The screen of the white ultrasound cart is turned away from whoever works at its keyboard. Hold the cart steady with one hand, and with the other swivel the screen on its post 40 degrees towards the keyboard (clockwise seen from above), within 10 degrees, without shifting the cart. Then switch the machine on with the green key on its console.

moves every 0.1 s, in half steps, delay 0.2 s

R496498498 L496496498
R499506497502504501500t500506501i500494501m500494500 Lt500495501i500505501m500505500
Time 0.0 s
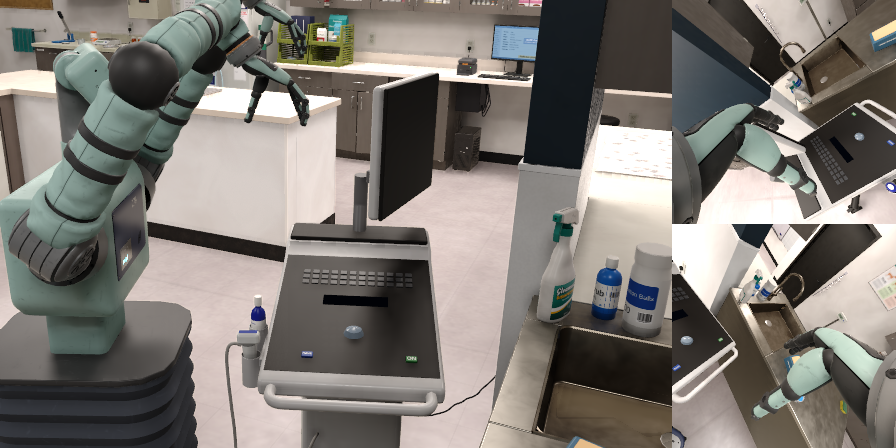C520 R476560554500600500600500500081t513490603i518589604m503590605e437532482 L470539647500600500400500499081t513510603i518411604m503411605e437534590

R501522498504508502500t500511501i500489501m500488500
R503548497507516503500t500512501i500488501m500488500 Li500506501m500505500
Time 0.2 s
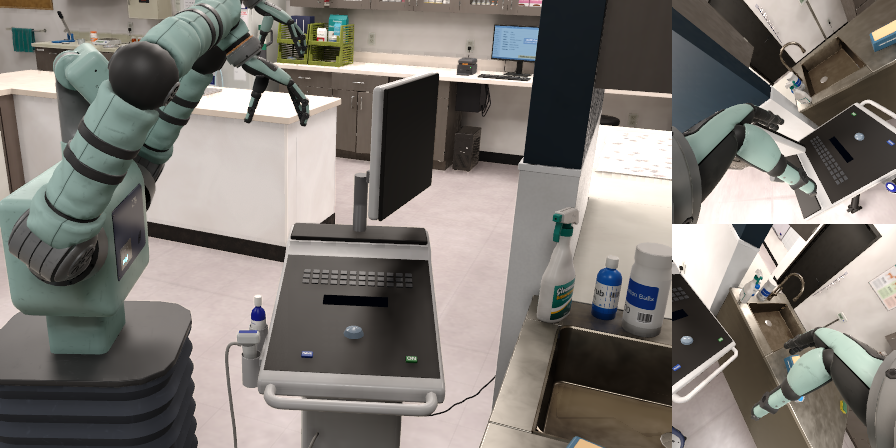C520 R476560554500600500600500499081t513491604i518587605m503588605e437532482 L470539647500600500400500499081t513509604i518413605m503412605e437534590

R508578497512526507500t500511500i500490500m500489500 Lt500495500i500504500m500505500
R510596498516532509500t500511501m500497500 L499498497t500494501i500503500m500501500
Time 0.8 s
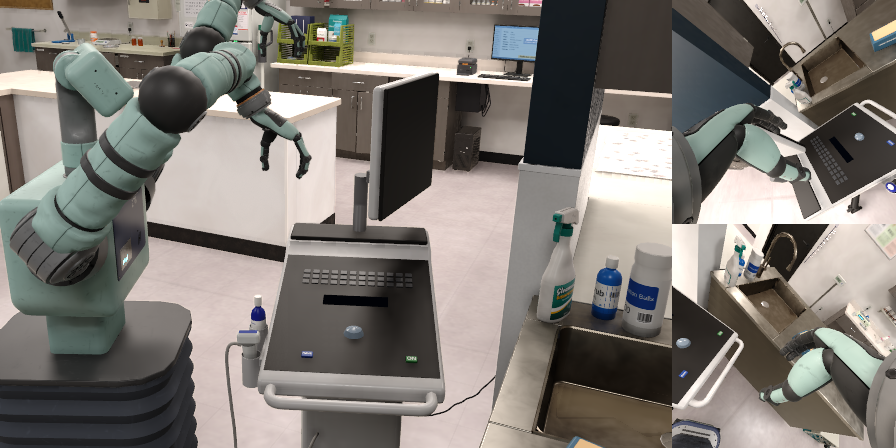C520 R479586554495599514595509472055t513506605i518574605m503575605e446540480 L470539647500600500400500500059t513493606i518424606m504420605e437534590

R510606498515536511500t500495500i500502500 L531526513520508493500i500494499
R510606496515536511500e551568502 L541534515527512494500
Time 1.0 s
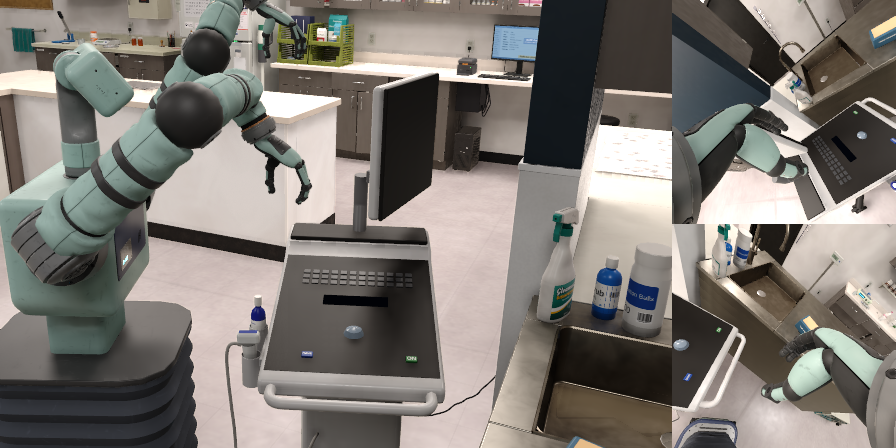C520 R480601554493597523589517457041t513515604i518567606m503571605e454548480 L473542649501600505400501502053t513490605i518427606m504423605e440536590

R510608496518536510500 L545538517527514494500m500499500
R510606498518536510500 L547536518527514492500
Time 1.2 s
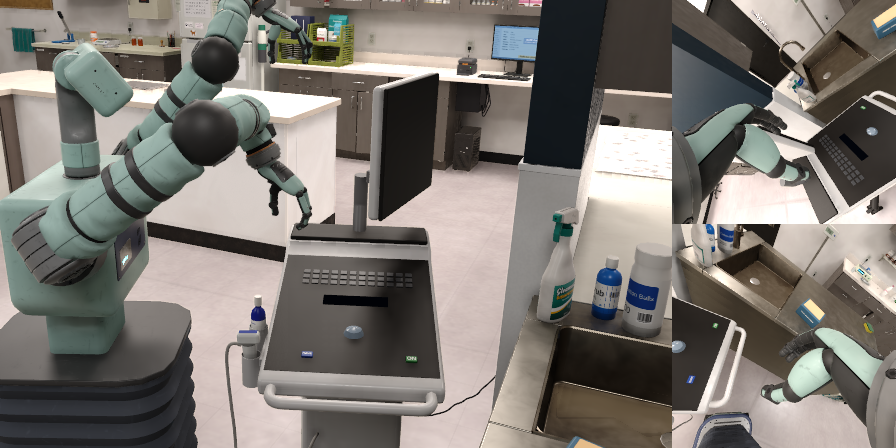C520 R482613554493595529581523446051t513508605i518571605m503572605e460555481 L477546651504599515400503507067t513499605i518421605m504420605e446541589

R507606499516536509500 L545536517527512492500t500501500
R505604498517536507500 L544534519529512493500
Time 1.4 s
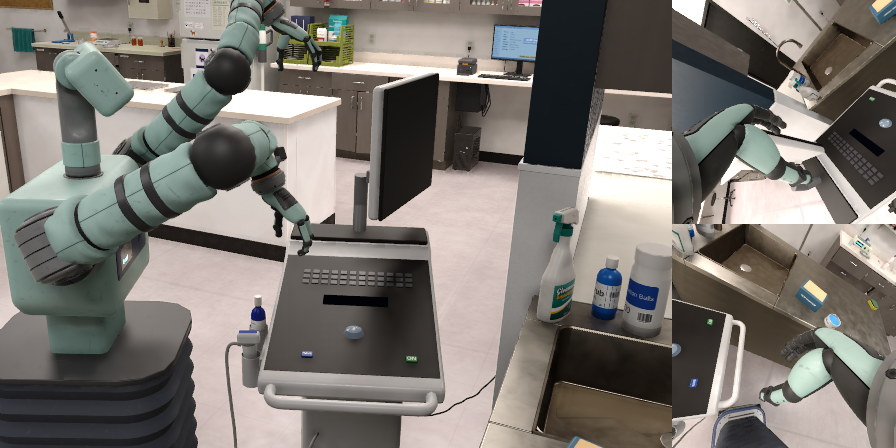C520 R483625555493593537572530437052t513507605i518572605m503572605e465563481 L483550653508597525401505513068t513501605i518420605m504420605e451546588

R505606498516536509500 L544534519529514493500
R505606498516536509500 L544534519527514492500
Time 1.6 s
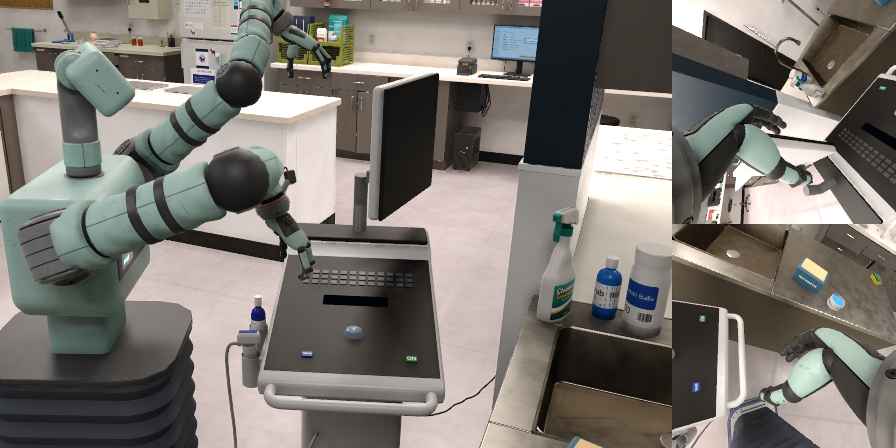C520 R484637555496590543562536430053t513507605i518572605m503572605e469572481 L489554656511593535402505518069t513501605i518420605m504420605e456552588

R506606496516536509500 L548532520527514492500
R508606497518536510500e515602489 L550530521527514492500
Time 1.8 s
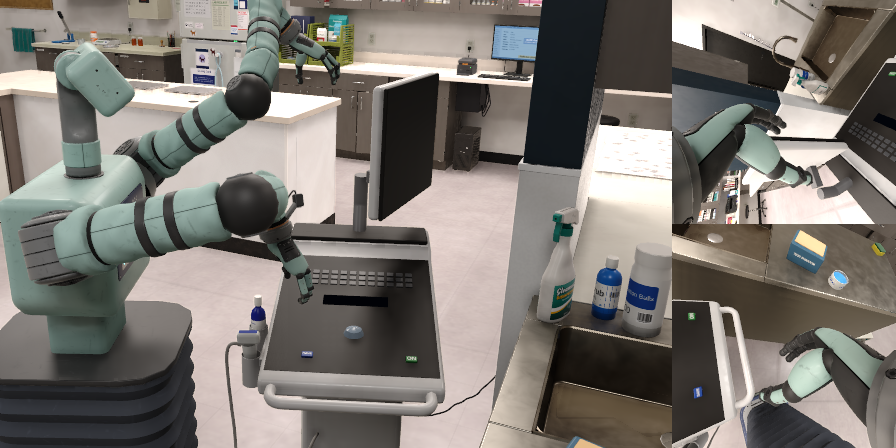C520 R485649555499587549550542425053t513507605i518572605m503572605e471582481 L494558658516589543403506524069t513501605i518420605m504420605e460559588

R508608497518536508500e507608490 L550530521527512492500
R505608498517536507500 L550528521529512493500
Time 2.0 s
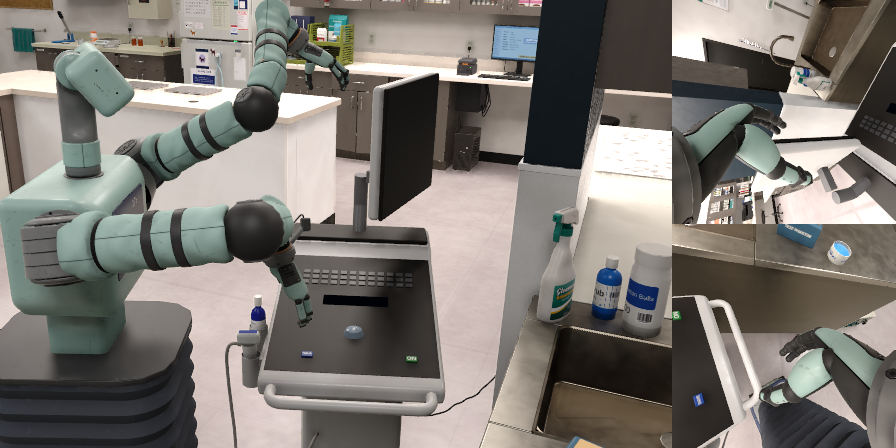C520 R486661555503584554538549422053t513507605i518572605m503572605e473593480 L500562661521583551405506530069t513501605i518420605m504420605e463565589

R503604497516536509500 L550524519529514493500
R503606499516536509500 L550524521527514492500
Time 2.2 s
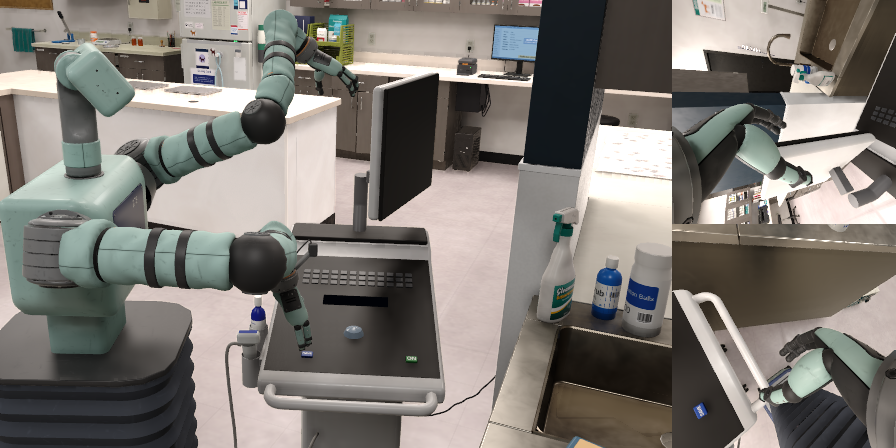C520 R488673555508581558525555420053t513507605i518572605m503572605e473604479 L506565664525576559406504535069t513501605i518420605m504420605e467571590

R503606499517536507500 L552520522527514492500
R503598499515530506500 L550514521525512493500
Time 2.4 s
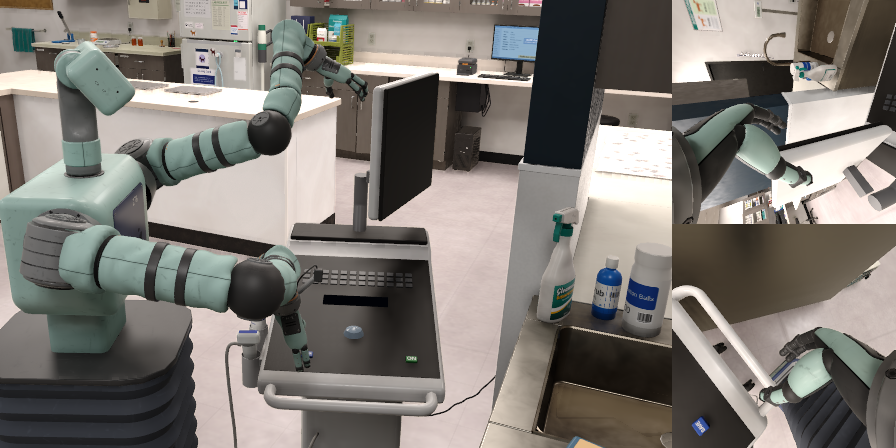C520 R488685555513578562512561421053t513507605i518572605m503572605e472614479 L513568667531569565408503540069t513501605i518420605m504420605e469577592

R501588498509522504500 L546510520520510493500
R500566496506512502500 L535504515513506495500
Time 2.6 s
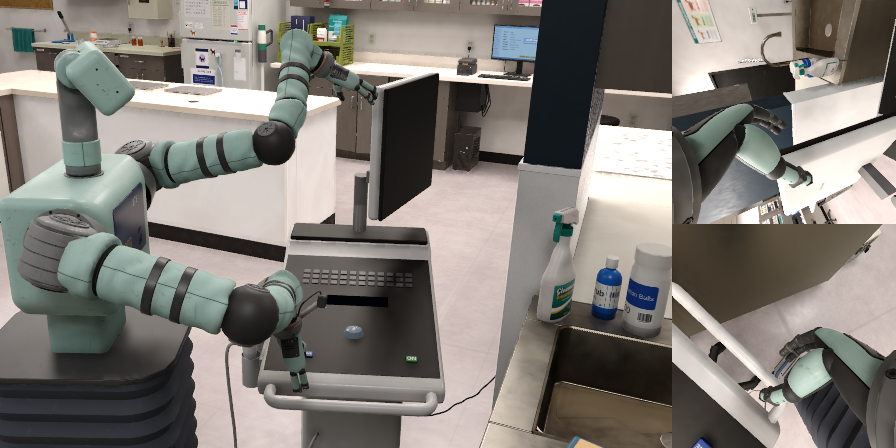C520 R489697555518575564501565424053t513507605i518572605m503572605e469624479 L519569670535562570410501544069t513501605i518420605m504420605e471582595

R499540497 L520500509
R499518497 L507496503
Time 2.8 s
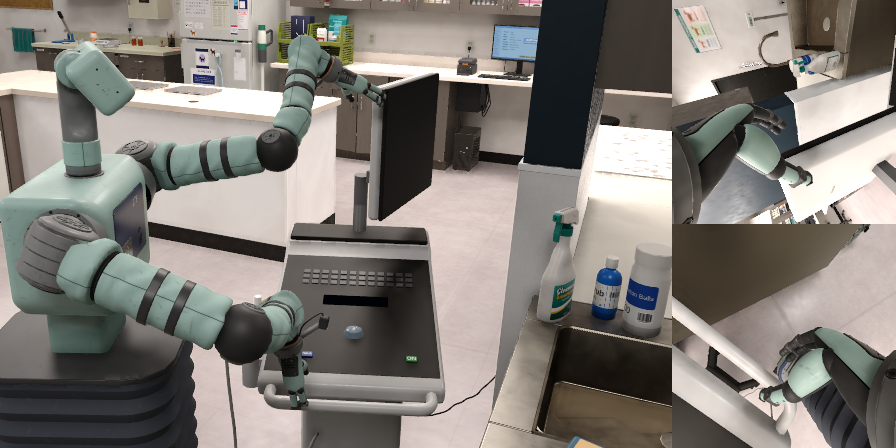C520 R489705555521573565496567426053t513507605i518572605m503572605e467630479 L523570672538558572412500547069t513501605i518420605m504420605e471585597

R496504498 L500496500
hold
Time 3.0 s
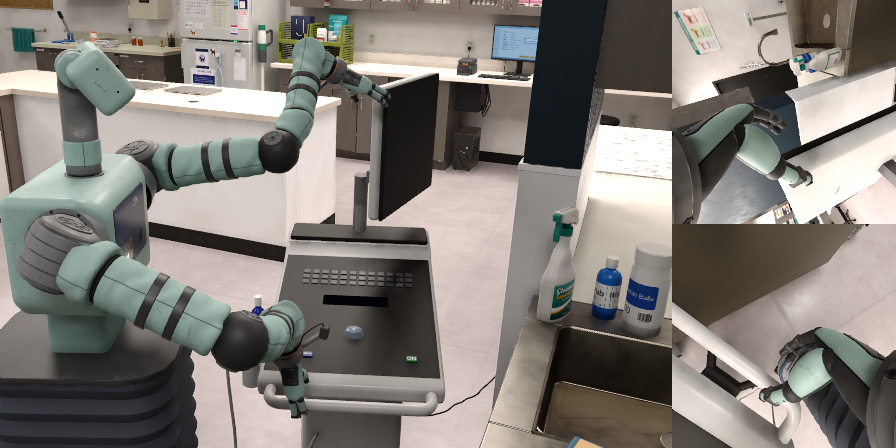C520 R489708555521573565496567426053t513507605i518572605m503572605e466632480 L525570672538557573412500547069t513501605i518420605m504420605e472585598

hold
hold
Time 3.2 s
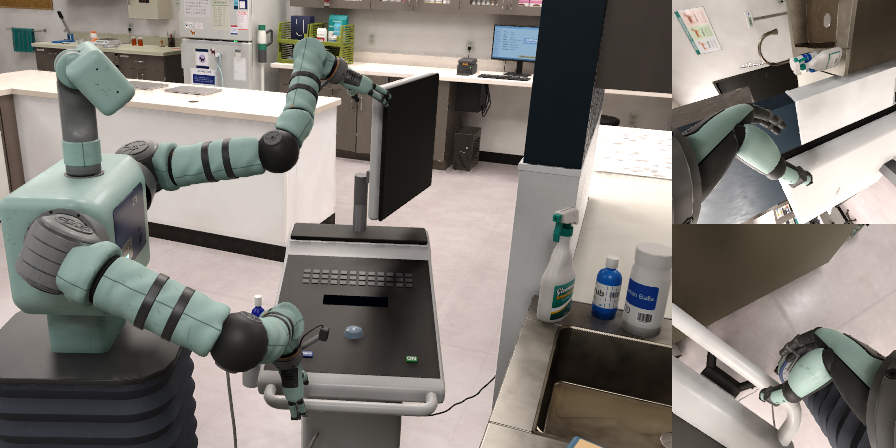C520 R489708555521573565496567426053t513507605i518572605m503572605e466632480 L525570673538557573412500547069t513501605i518420605m504420605e472585598

hold
L497496497
R499494497 L495494496
L495492496
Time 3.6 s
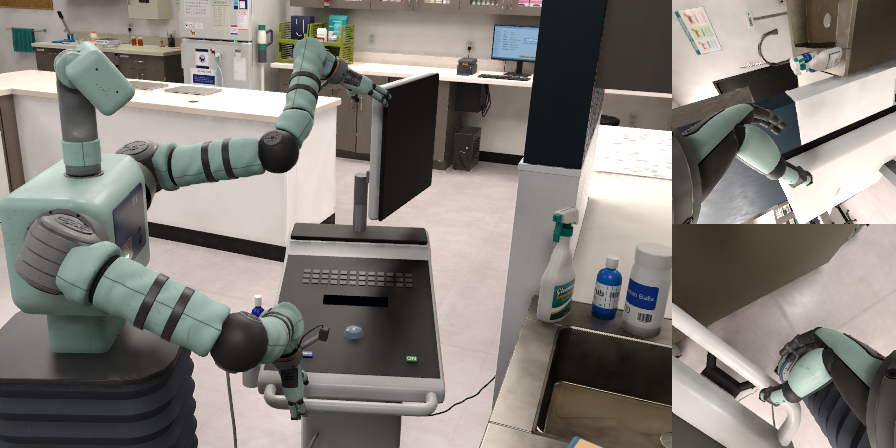C520 R489708555521573565496567426053t513507605i518572605m503572605e466632480 L525570672538557572412500547069t513501605i518420605m504420605e472585598

hold
hold
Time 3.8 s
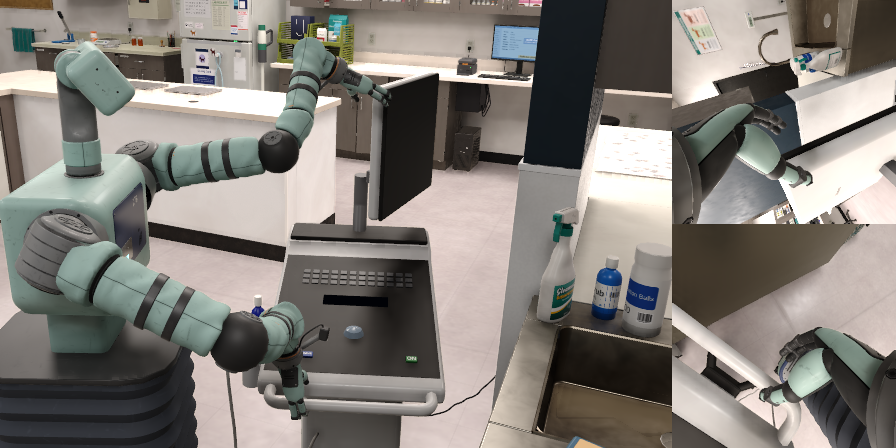C520 R489707555521573565496567426053t513507605i518572605m503572605e466632479 L525570672538557572412500547069t513501605i518420605m504420605e472585598

hold
R499506506t500504500i500496500m500495500 L501498509t500496500i500505500m500505500
R503514514 L508498521
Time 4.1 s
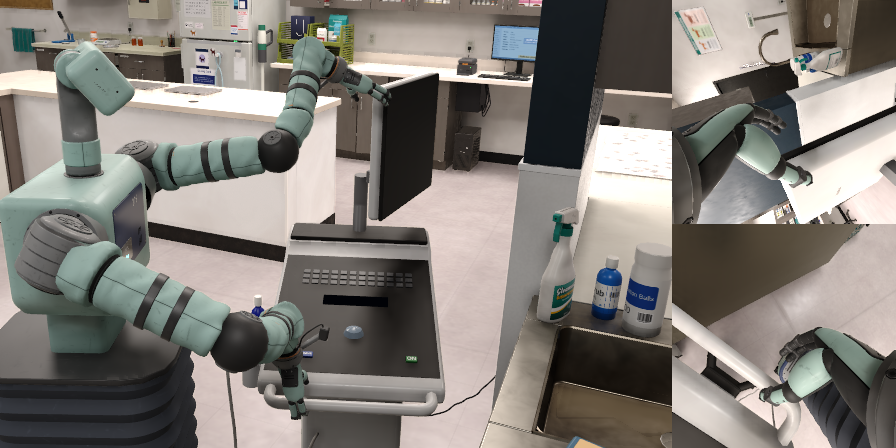C520 R489707555521573565496567426053t513507605i518572605m503572605e466632479 L525570672538557573412500547069t513501605i518420605m504420605e472585598

R506524522i500495500m500495500 L516496535t500496500i500505500m500505500
R507530529t500504500i500495500m500495500 L520496541500498500500t500496500i500506500m500505500
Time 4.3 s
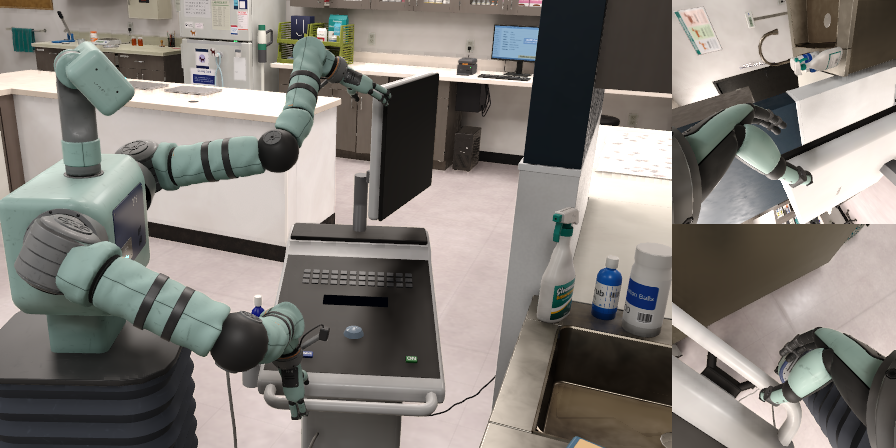C520 R490709556521573565496567426049t513508605i518570606m503570605e466633481 L525570673538557573412500547065t513499605i518423605m504422605e472585600

R507530529i500495500m500495500 L520498541t500496500i500506500m500505500
R506524522t500504500i500495500m500495500 L516496535t500496500i500505500m500505500
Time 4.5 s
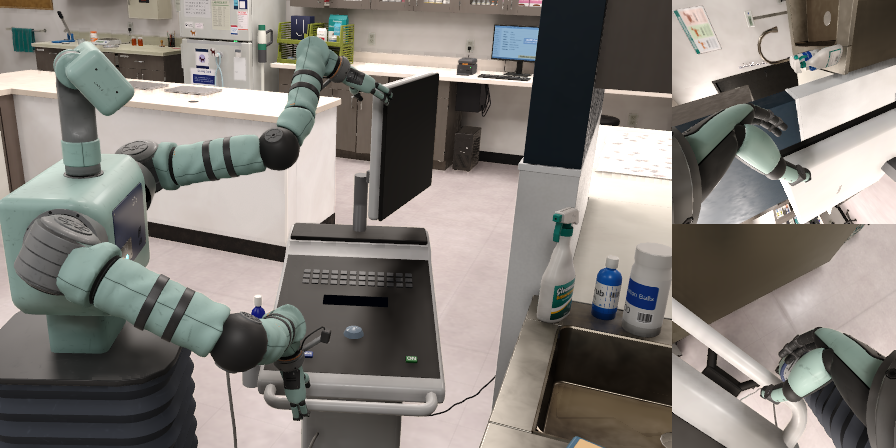C520 R490711558521573565496567426045t513510605i518568606m504568605e465634483 L527570676538557573412500547061t513498605i518425605m504424605e472584603

R503516514t500504500i500494500m500495500 L510494524t500496500i500505500m500505500
R501508507t500504500i500494500m500495500 L504494510500500500500t500496500i500501500m500505500
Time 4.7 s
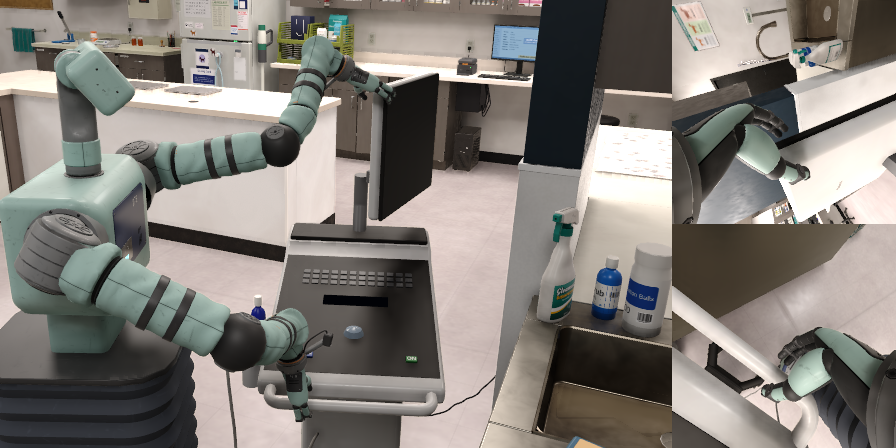C520 R492716562520573565496567426039t513513605i518564606m504564605e464637489 L530570683537558573411500546053t513495605i518430605m504428605e472584610

R499502502t500505500i500494500m500495500 Lt500496500m500501500
R498498499t500505500i500499500m500495500 L496496498t500496500m500499500
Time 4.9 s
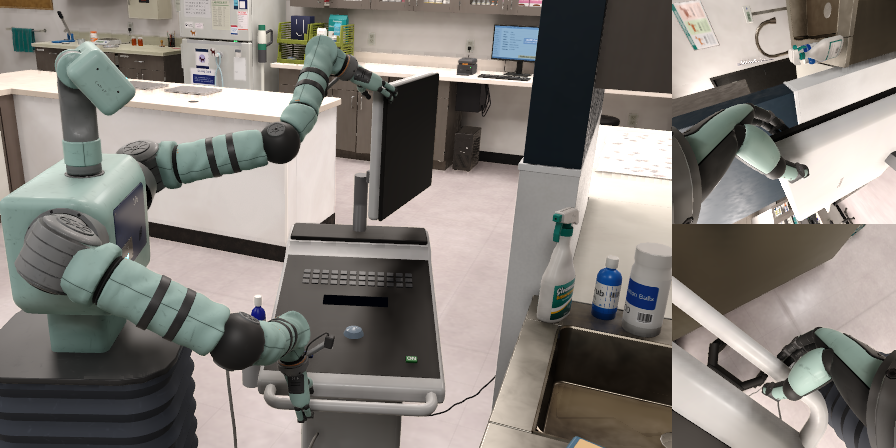C520 R492717564520573565496567426033t513515605i518560606m504560605e463638491 L532570685537558573411500546049t513493605i518431605m504431605e471583612

Rt500506500m500500499 Lt500496500
Rt500506500m500501500 Lt500496500
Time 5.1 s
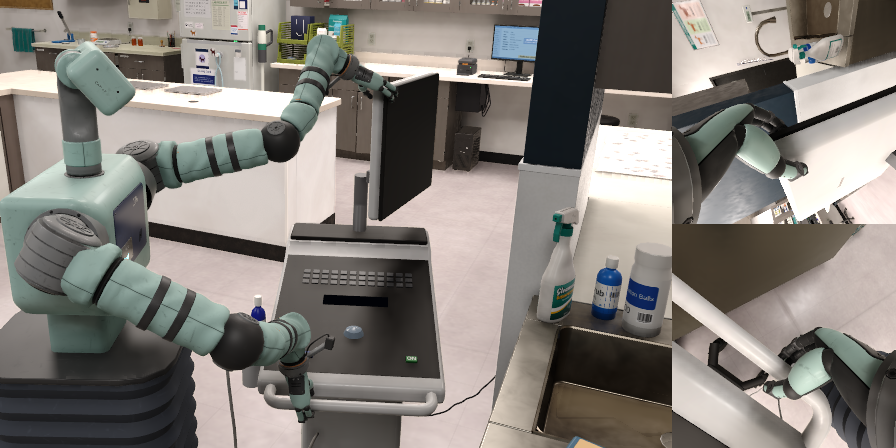C520 R492718564521573565496567426028t513517605i518558606m504558606e463639491 L532570685537558573411500546047t513490605i518431605m504431605e471583612

Rt499506500 Lt500496500
Rt499506500 Lt500496500
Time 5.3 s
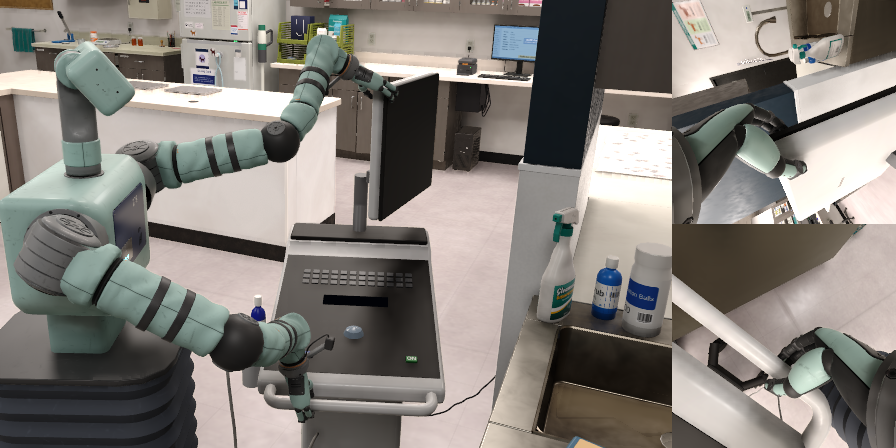C520 R492718564521573565496567426026t513520605i518559606m504558606e463639491 L532570685537558573411500546045t513489605i518431605m504431605e471583612

Rt500507498i500494499m500497499 Lt500496500
Rt502521492i499484495m500491497 Lt501487497i500510499m500505499
